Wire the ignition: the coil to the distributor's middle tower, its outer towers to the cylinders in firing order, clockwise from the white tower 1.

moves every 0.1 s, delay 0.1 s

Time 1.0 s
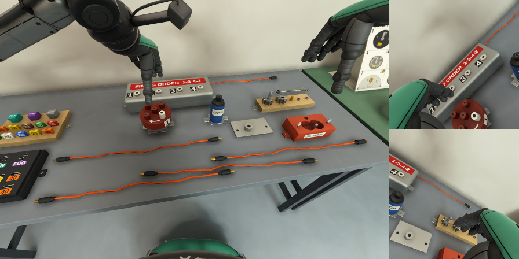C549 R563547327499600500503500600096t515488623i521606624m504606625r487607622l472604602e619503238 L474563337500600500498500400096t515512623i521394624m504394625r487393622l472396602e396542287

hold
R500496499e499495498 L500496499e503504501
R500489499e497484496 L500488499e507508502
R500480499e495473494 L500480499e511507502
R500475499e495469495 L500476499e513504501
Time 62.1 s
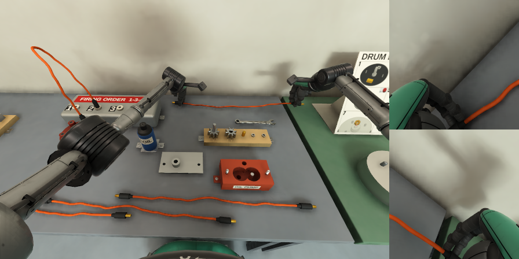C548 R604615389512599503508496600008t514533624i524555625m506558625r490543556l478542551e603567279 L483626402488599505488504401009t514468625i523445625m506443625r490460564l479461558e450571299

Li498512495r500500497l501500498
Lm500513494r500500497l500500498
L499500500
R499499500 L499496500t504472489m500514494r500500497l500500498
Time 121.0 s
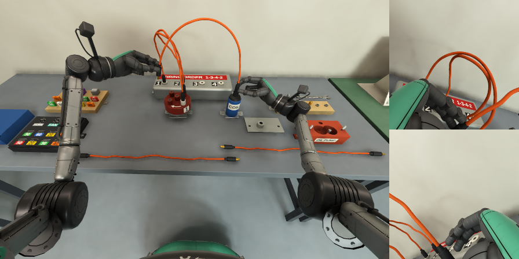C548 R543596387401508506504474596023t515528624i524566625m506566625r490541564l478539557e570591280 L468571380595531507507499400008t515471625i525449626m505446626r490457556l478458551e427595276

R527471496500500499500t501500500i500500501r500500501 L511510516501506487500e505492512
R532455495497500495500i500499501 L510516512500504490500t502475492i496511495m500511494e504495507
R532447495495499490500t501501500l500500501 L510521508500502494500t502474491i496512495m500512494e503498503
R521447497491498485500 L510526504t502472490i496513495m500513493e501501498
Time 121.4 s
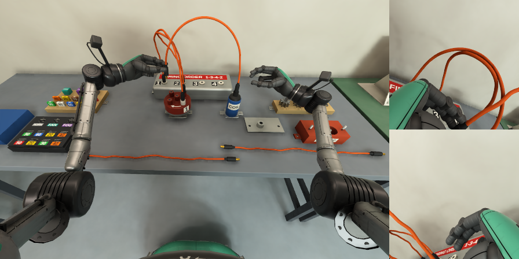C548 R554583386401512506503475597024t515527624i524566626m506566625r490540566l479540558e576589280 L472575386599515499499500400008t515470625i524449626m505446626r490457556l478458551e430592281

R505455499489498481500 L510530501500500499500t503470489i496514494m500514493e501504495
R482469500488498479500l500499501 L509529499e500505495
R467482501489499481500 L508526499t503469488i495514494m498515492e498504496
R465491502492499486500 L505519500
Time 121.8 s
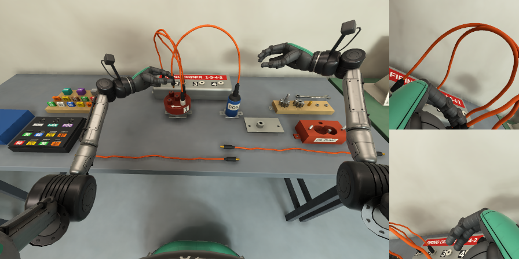C548 R553568385407538500496490599024t515527624i524566626m506566625r490540566l478539559e586581282 L476586387599514499499500400007t514470625i524450626m510446627r490457556l478458551e431593280

R473495502495499491500 L503513500
R486498501 Lt504476492i500512495m496511494
R495500499 L502501499
R500500499500500500500 Lm497511495
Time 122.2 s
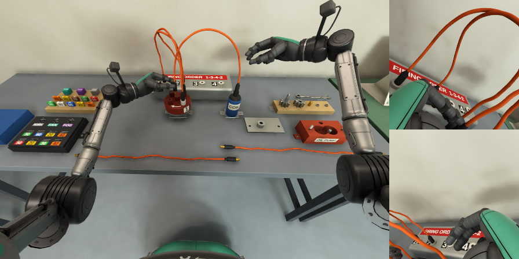C548 R545567385412548497494496600024t515527624i524566626m506566625r490540566l478539560e585578285 L478591387599514499499500400008t514471625i522449626m507447626r490457556l478458551e431593279

Li498511496
hold
hold
hold
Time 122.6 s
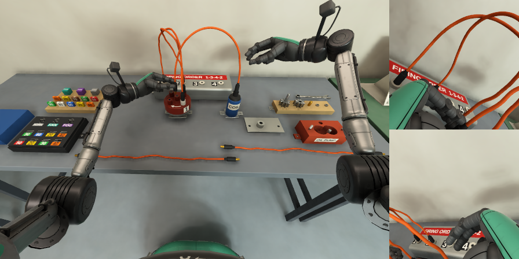C548 R544567385412548496494497600024t515527624i524566626m506566625r490540566l478539560e585578285 L478591387599514499499500400007t514471625i524450626m505447626r490457556l478458551e431594279

hold
hold
L500500500
L500501501
L501503502501500500500
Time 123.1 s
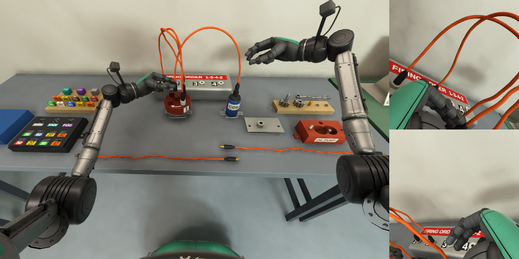C548 R544567385412548497494496600024t515527624i524566626m506566625r490540566l478539560e585578285 L478591387599514499499500400007t514471625i524450626m505447626r490457556l478458551e431594279

L501503502
L501504501501500499500e498498501
L501503501501500499500e496498501
L501504501e497498501
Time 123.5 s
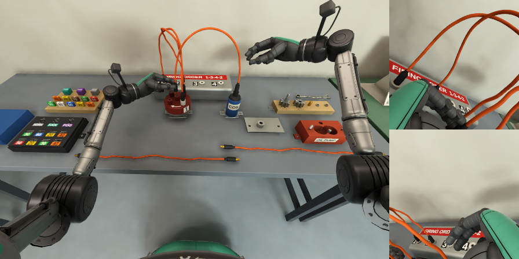C548 R544567385412548497494496600024t515527624i524566626m506566625r490540566l478539560e585578285 L478592388599513499499501400007t514471625i524450626m505447626r490457556l478458551e431593280

L501505501501500500500e499499501
L500505501
L500506500
L500505500
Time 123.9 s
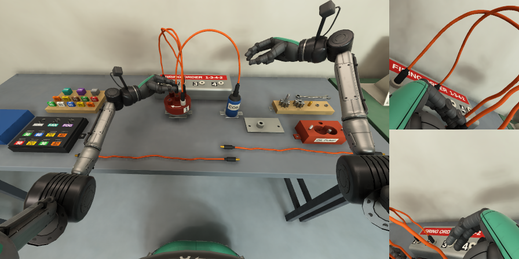C548 R544567385412548497494496600024t515527624i524566626m506566625r490540566l478539560e585578285 L478594388599513499499502400007t514471625i524450626m505447626r490457556l478458551e430593280

L500506500
L500505500
L500507499
L500508499t503473491i497512495m500512493
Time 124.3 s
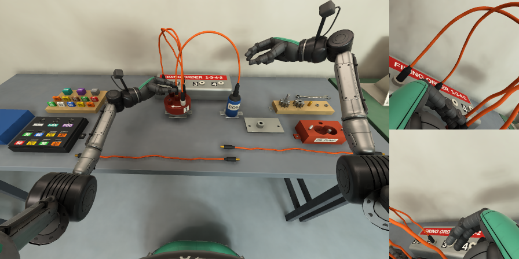C548 R544567385412548497494496600024t515527624i524566626m506566625r490540566l478539560e585578285 L478596388599513499499503400007t515471625i524450626m505447626r490457556l478458551e431592281

L500510500t503471490i496513495m500513493
L500509500t503468488i495514494m499515492
L501509500
L500500500500500500500i498517493
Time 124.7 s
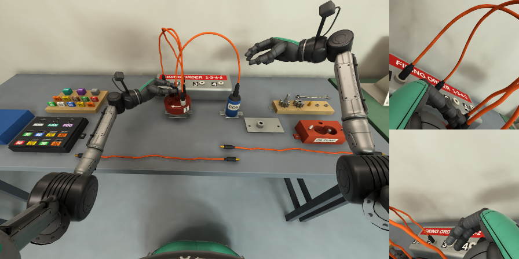C548 R544567385412548497494496600024t515527624i524566626m506566625r490540566l478539560e585578285 L478598389599512499499503400007t516470625i522448626m507447626r490457556l478458551e432593281

hold
hold
L500502498499500501500
hold
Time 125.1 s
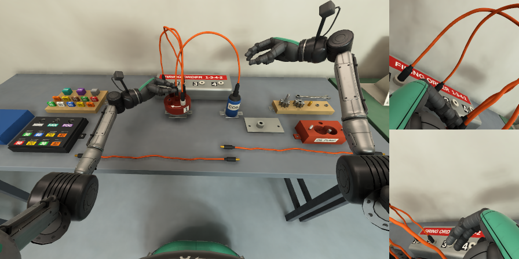C548 R544567385412548496494497600024t515527624i524566626m506566625r490540566l478539560e585578285 L478597389599512500499504400007t514469625i517448626m504447626r490457556l478458551e432592281

hold
Lt505468487
L501503498501501501500t507456478i500524489m500521487
L501503497504501501500t508453475i499526487m500523485
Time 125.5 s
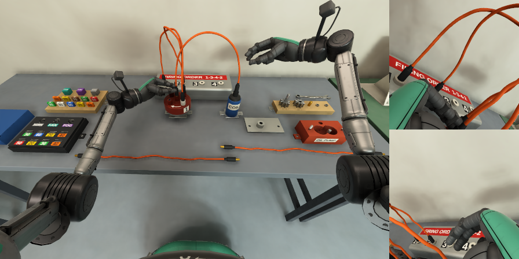C548 R544567385412548496494496600024t515527624i524566626m506566625r490540566l478539560e585578285 L478597389599512500499503400007t514469625i518448626m504447626r490457556l478458551e431593280

L501502496506500501500
L500501496507500501500i493525487
L500503497505500501500t505452474m497523485
L501505499503500501500
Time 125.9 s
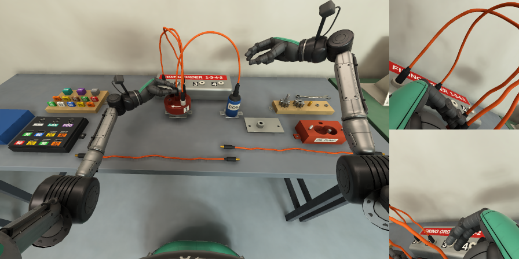C548 R544567385412548497494496600024t515527624i524566626m506566625r490540566l478539560e585578285 L478597388599513501499512401006t516470625i524450626m507448626r490457556l478458551e432594280

L501508499502500500500
L501510499503500500500
L501512498503500501500
L501513498503500501500
